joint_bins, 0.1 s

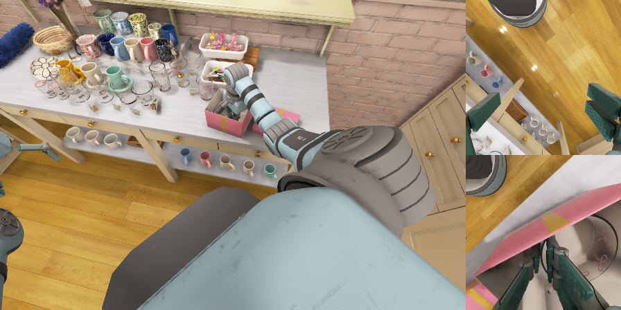R joints 32 24 72 19 -100 85, 459 -383 54, 9 -5 -99, 99 -5 9, 8. L joints 68 0 46 0 -114 0, 552 212 218, 0 0 -100, 0 100 0, 120. Torso joints 371. Camera 72 -44 655, 38 -33 -87, -65 -76 0

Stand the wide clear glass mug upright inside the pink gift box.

129 128 127 128 128 128 0 128 128 128 128 128 128 255 128
